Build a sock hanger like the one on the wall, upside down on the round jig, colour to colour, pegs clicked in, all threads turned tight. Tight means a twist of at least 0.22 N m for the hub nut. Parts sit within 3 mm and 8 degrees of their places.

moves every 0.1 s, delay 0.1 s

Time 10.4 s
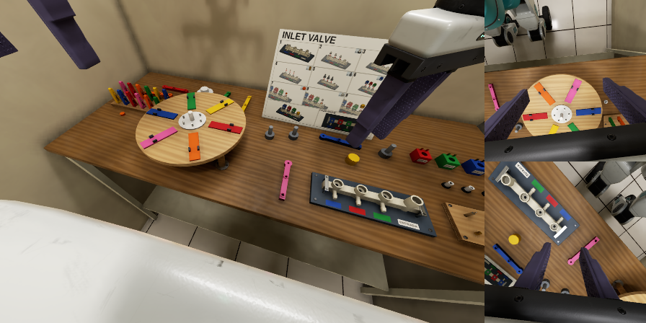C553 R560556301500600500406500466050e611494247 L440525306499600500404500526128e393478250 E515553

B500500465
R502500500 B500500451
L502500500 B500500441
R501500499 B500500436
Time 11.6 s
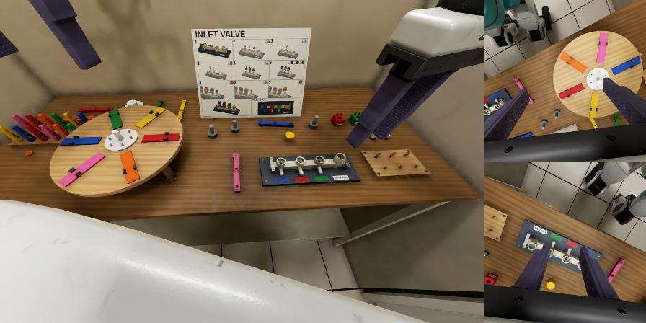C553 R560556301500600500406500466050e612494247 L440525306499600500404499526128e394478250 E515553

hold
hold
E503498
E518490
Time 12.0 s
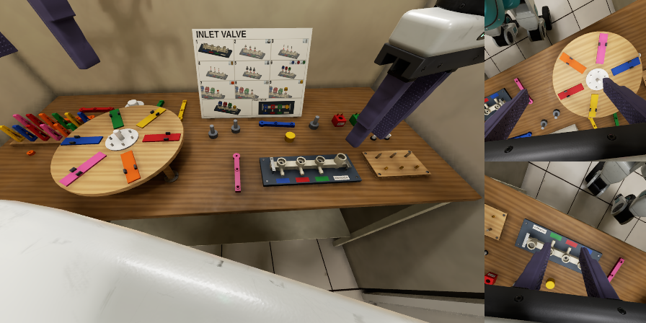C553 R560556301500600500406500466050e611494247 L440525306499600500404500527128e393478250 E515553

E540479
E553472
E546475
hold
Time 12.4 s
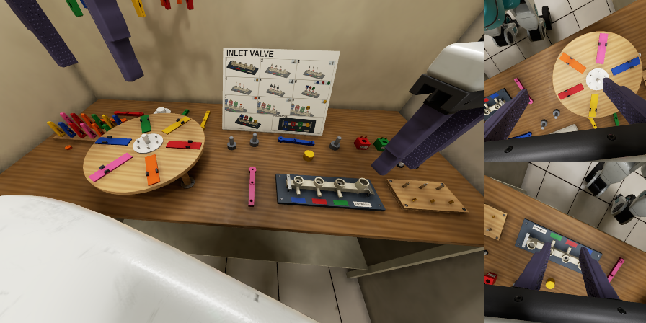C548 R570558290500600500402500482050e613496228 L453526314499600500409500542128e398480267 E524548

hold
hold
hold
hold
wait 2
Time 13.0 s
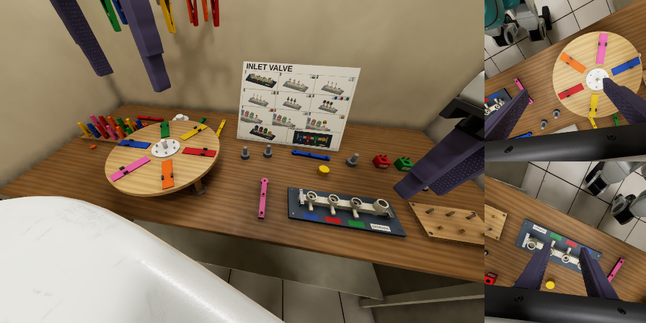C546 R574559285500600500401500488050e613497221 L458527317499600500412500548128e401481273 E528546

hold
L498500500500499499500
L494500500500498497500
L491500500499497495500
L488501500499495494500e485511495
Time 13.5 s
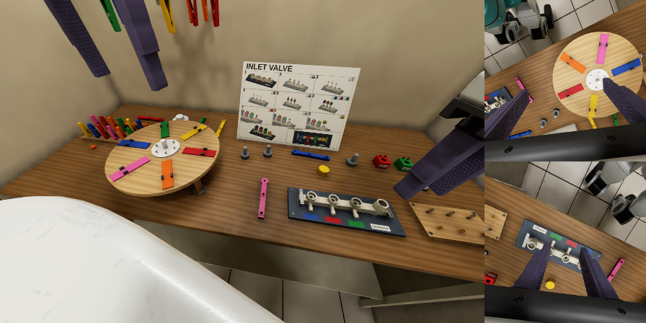C546 R574559285500600500401500488050e613497221 L457527317503600500411502546128e399482273 E528546

L487502500499494492500e482515493
L486504500498494491500e479520494
L485506499497495489500e477525496
L487507499497495488500e476529497
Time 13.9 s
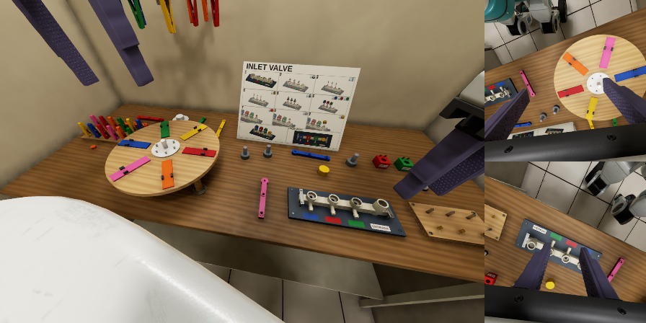C546 R574559285500600500401500488050e613497221 L451528317516599498409516537128e391489270 E528546

L490509499496495487500e477533500
L493512498495497487500e479537503
L498513498495499487500
L504513497494500487500
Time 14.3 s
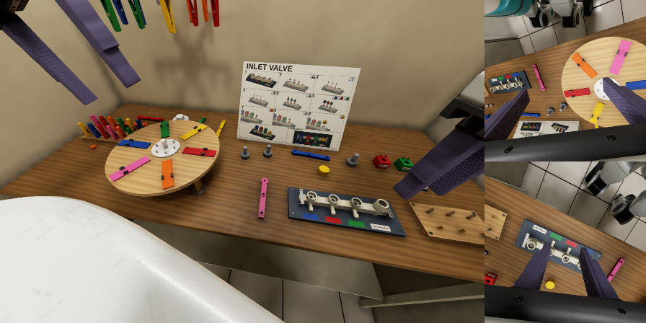C546 R574559285500600500401500488050e613497221 L447533316536593493412537530128e380504270 E528546

L509513497494502487500e490541517
L514513496494505488500e494542522
L519512495494507489500e500538525
L524509494495509491500e505533528
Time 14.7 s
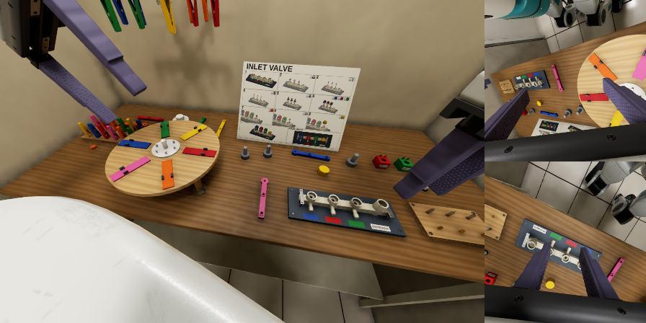C546 R574559285500600500401500488050e613497220 L452539314554583483423556530128e376523277 E528546

L527506492496510493500e509528531
L528504490496511495500e514523532
L528502489497512496500e517518532
Re500500500 L527500488499512498500e519511530
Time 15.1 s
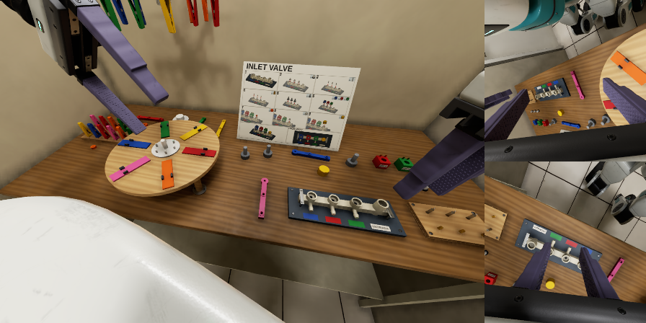C546 R574559285500600500401500488050e613497221 L464541311558575469435566537128e380535290 E528546

L525499487500511499500e519505527
Re500500499 L524498486501511501500e521501526
L521499487501510502500e520497522
L517499489501508502500e517495517
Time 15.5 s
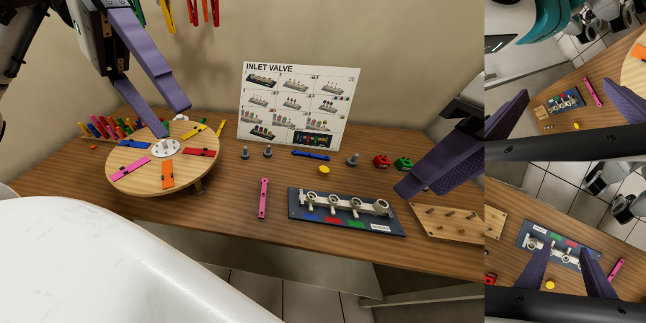C546 R574559285500600500401500488050e613496221 L474541305551575459442566548128e388538303 E528546

L514499490502507502500e513495513
L511499491502506501500e512496511
L508499493501504501500e508496507
L505500496501502501500
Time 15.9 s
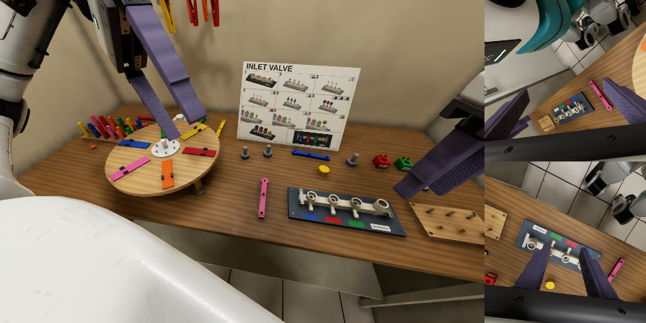C546 R574559285500600500401500488050e613496221 L480541301545578456445563555128e395536310 E528546

L503500498
hold
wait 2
L501501501500500501500
L505503504500499503500
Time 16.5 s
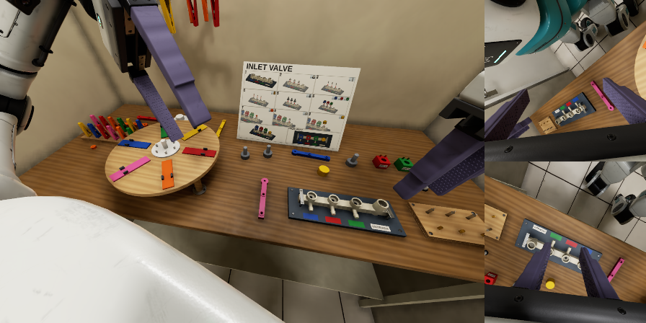C546 R574559285500600500401500488050e613496221 L481541300544578456445562556128e397535311 E528546

L512507508500497507500
L519513512501494511500e523491516
L525517515503492514500e529487518
L529518516505490516500e537485520
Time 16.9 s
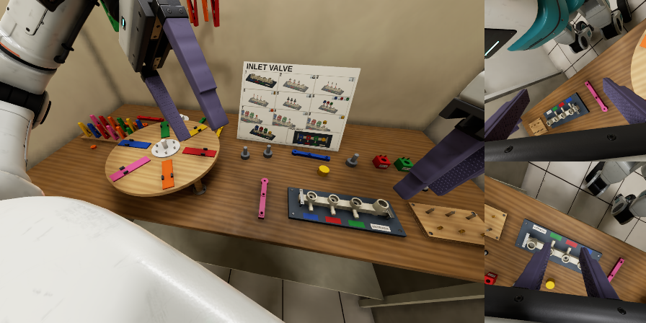C546 R574559285500600500401500488050e613496220 L486544303537583458437556554128e404533316 E528546

L531520518508488518500e542483519
L531520519511487518500e543479515
L529518518513487517500e542476510
L526515518515487515500e540477506
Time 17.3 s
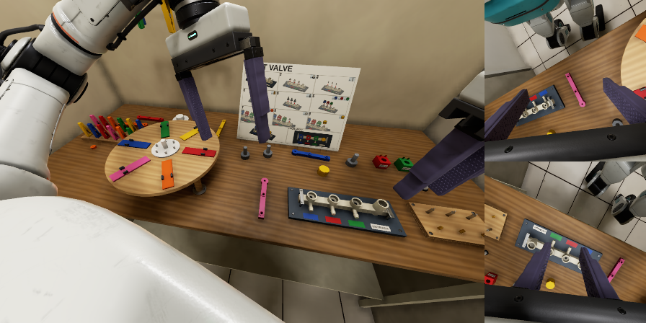C546 R574559285500600500401500488050e613496221 L500553311519594473416530546128e422526324 E528546

L521512517515489512500e535481503
L516508514513491509500e527484500
L510505510509493505500e518489499
L505502505505497502500e508494499
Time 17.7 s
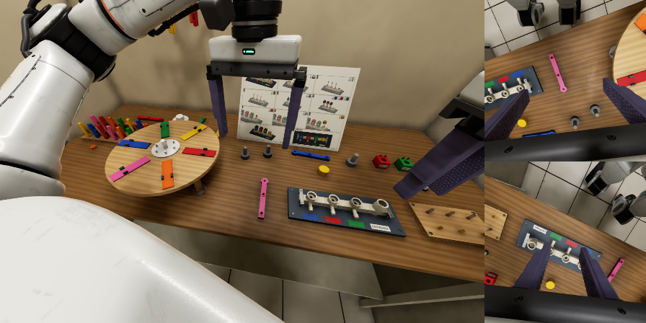C546 R574559285500600500401500488050e612496221 L509558318502600495406503534128e438517326 E528546

hold
hold
L506505505499494500500e503497499
L514511513497486501500e509494499
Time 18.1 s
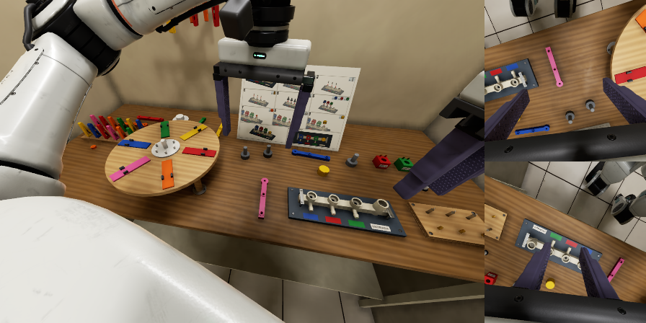C546 R574559285500600500401500488050e613496221 L510559319500600500405500532128e440515325 E528546

L525519523495476500500e518499501
L535526531493467500460
L539531535492463499460
L541532536492462498460
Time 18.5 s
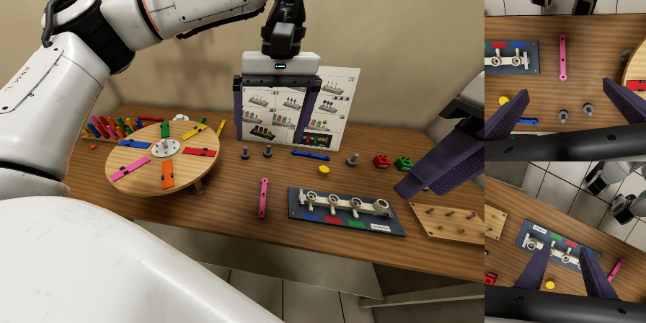C546 R574559285500600500401500488050e613496221 L521567329500600492400500497128e448515326 E528546

L542531537493462496500
L543531538494462495500
L543532539494461494500
L544532540495461493460
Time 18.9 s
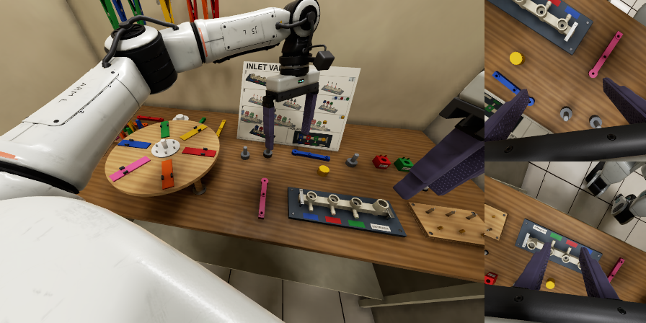C546 R574559285500600500401500488050e613496221 L539580345511598483418499443127e464524326 E528546

L543531539497462493460
L540531535498466493460
L530527524499477494464
L518521512500489497500
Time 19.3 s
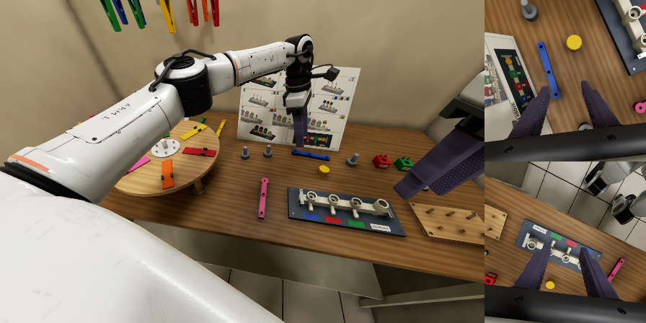C546 R574559285500600500401500488050e613496221 L557594361529595487461499408047e480533322 E528546

L508511504501496498500
L503504501501499499500
hold
hold
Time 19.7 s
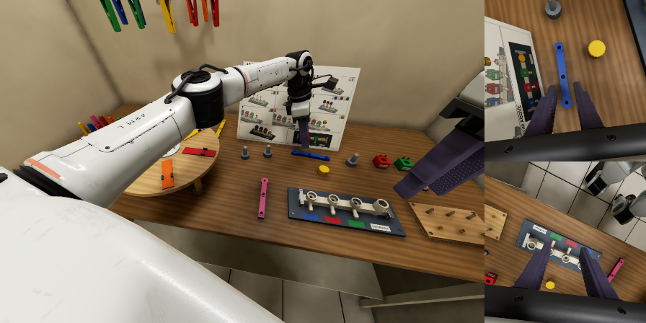C546 R574559285500600500401500488050e613496221 L561600364533594490471500404030e484537320 E528546

L501507500
L500515501
L501521501
L501523501
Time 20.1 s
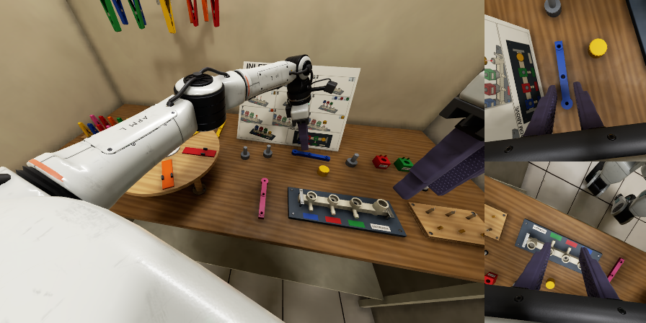C546 R574559285500600500401500488050e613496221 L562603364532594490471500404030e484539320 E528546

L500521500
L500517501
L500509501
L501503500
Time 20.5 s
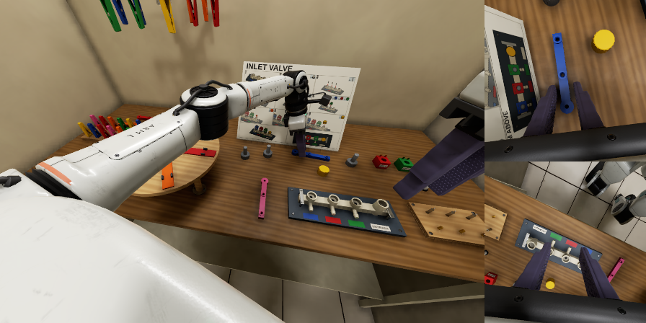C546 R574559285500600500401500488050e613496221 L562612364533594490471500404030e486544319 E528546

hold
hold
L500500500500500500470
hold
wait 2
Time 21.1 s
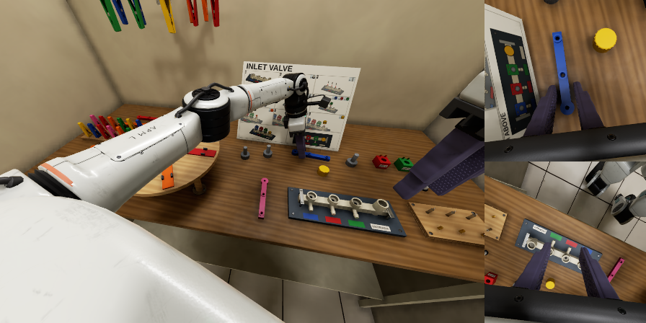C546 R574559285500600500401500488050e613496221 L562613364533594490471500404030e486544319 E528546

hold
hold
L500498500
L500488500
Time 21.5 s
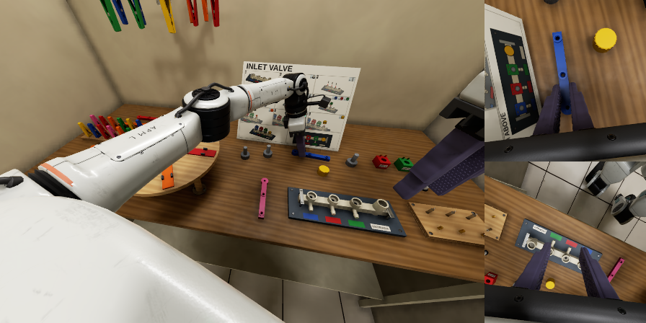C546 R574559285500600500401500488050e613496221 L562613364533594490471500404015e486544319 E528546

L498479500500499500500
L492480500501495500500
L484486500501491499500
L480489499501489499500
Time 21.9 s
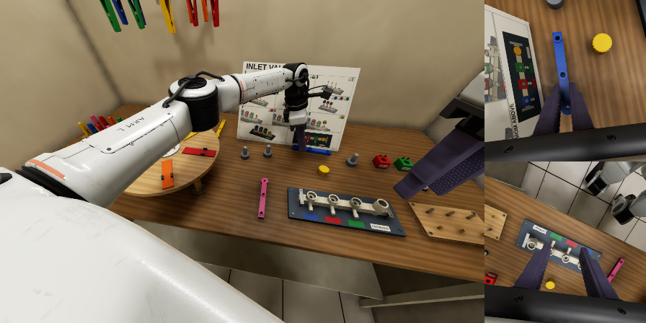C546 R574559285500600500401500488050e612496221 L560606365533594493476502403015e480540322 E528546

L480489498501489499500
L482489497501489499500e467486508
L477488498501487499500
L465482498502480499500
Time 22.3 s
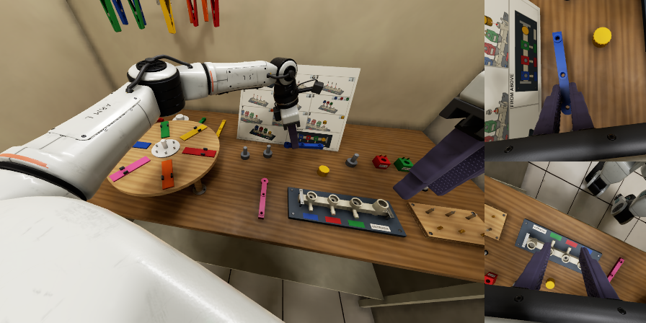C546 R574559285500600500401500488050e613497221 L551601364535594502494504400015e462535328 E528546

L453478498503474500500
L445475496504469500500
L439474495504466500500
L436474496504465501500
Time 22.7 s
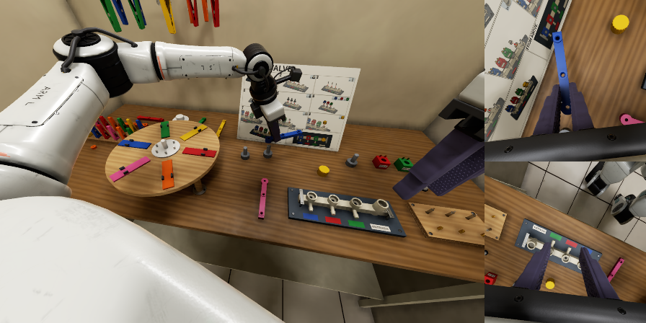C546 R574559285500600500401500488050e613497221 L529591363532592522535510407015e439525328 E528546

L435475496504464502500
L433477496504464502500e464485483
L431479496505464502500
L430481495505464501500
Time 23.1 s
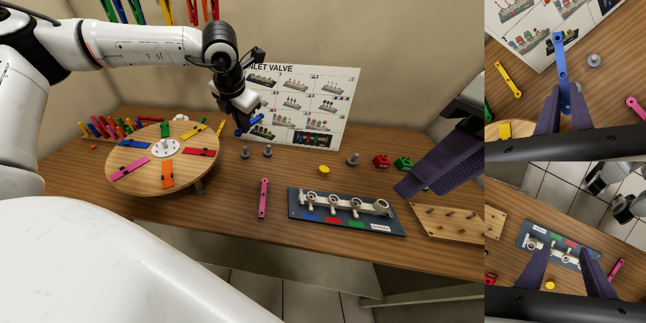C546 R574559285500600500401500488050e613496221 L500580361514590542578516439015e419517321 E528546

L429483495505463501500
L428486494504463502500
L428488494504462502500e477503486
L428491494504461501500e477505485
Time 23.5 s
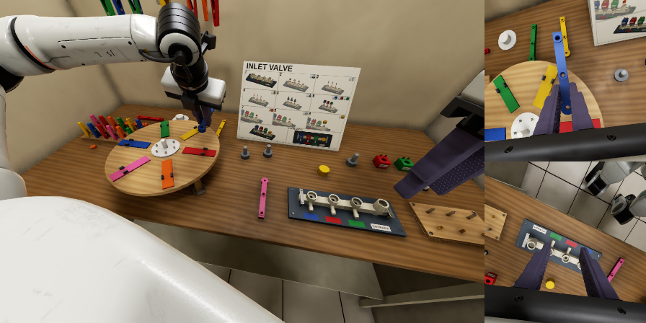C546 R574559285500600500401500488050e613496221 L469573359488587549598519490015e405518314 E528546

L427494494503461501500e478509485
L427498493503459500500
L429501492503458499500
L441505491502457497500e485511488
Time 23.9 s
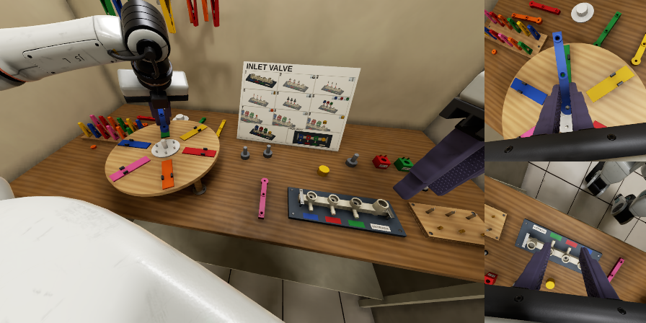C546 R574559285500600500401500488050e613496221 L438571356463585538586516549015e394523306 E528546

L457508489501457494500e491498490
L481511487500459490500e497493495
L502515486501462486500e500498499
L511516489502470487500
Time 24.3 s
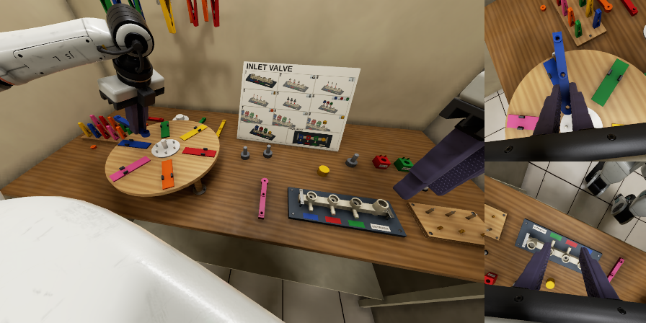C546 R574559285500600500401500488050e613496221 L424576351458590513542506591015e389525302 E528546

L511514493502480491500
L506508496502490495500
L502503499501497498500
hold
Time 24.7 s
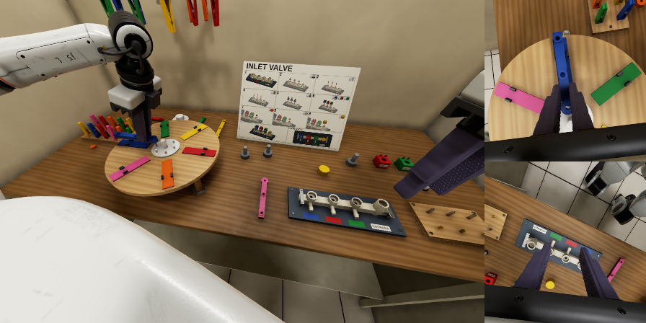C546 R574558285500600500401500488050e613496220 L427581348466594506518500598015e389526302 E528546

hold
L500506501499500500500
L500512501498500501500
L500513501
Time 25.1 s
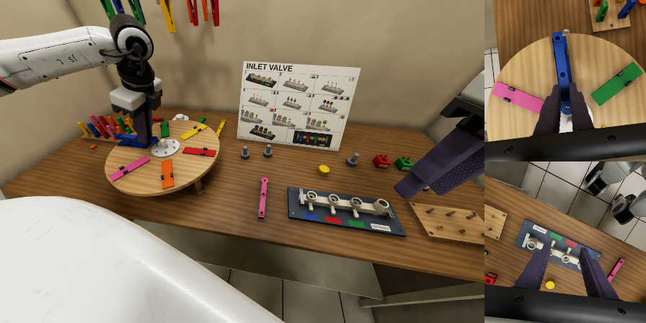C546 R574559285500600500401500488050e613496221 L427582348466594505517501599015e389527302 E528546

L500511500
L500507500
hold
hold
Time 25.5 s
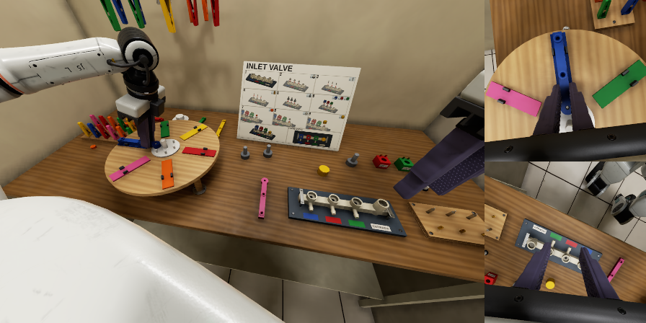C546 R574559285500600500401500488050e613496221 L427586348466594504517502598015e389527302 E528546

L500500500500500500515
hold
hold
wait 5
L504490499
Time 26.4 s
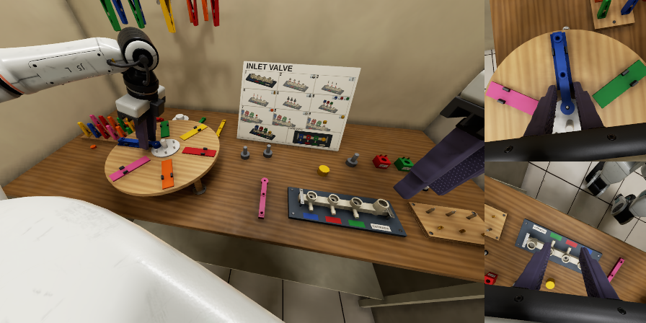C546 R574559285500600500401500488050e613496221 L427586348466594504517502598030e389527302 E528546

L506481500500503500500
L502480507499516504500
L496484514498531508500
L493489519499538510500e496499496
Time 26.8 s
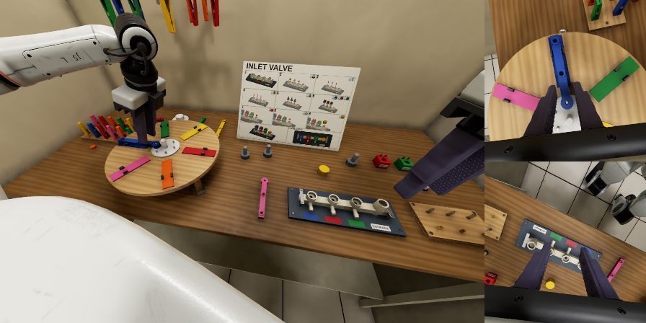C546 R574559285500600500401500488050e613496221 L429580349464593507528503596030e390525303 E528546

L491492521501540510500e491505491
L492493522502542510500
L493493522503542510500
L495494523504541509500
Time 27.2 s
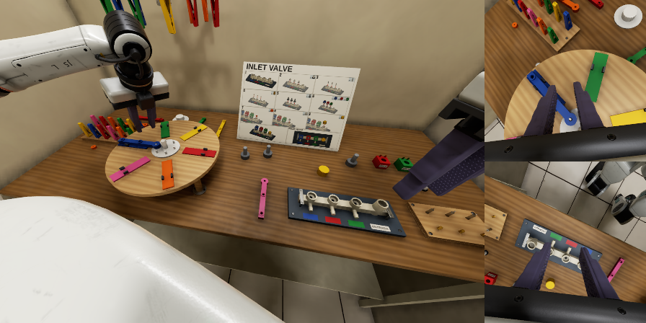C546 R574559285500600500401500488050e613497221 L425576358462587531577511563030e387528300 E528546

L497494524504541508500
L498495524504540508500
L499496524503539508500
L500497525502539510500
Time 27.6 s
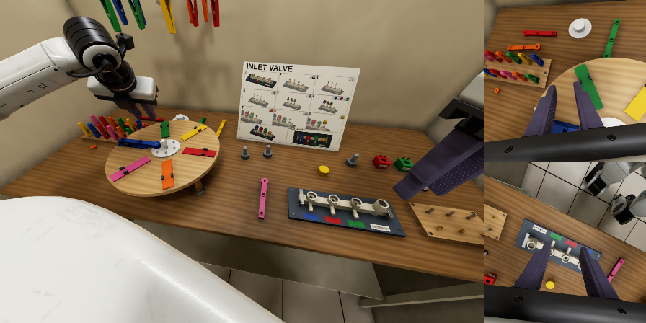C546 R574559285500600500401500488050e613497221 L424574369479581555598520508030e379542290 E528546

L501498526502539511500
L502500527503537512500
L503501528503536513500
L505503527503537515500
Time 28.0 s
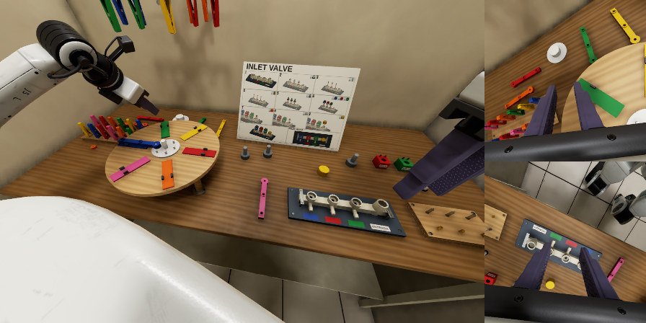C546 R574559285500600500401500488050e613497221 L424573380502578563582535455030e377547285 E528546

L506505526504538516500e504496508
L507508525505538517500
L508510523506539517500
L510515520507540518500
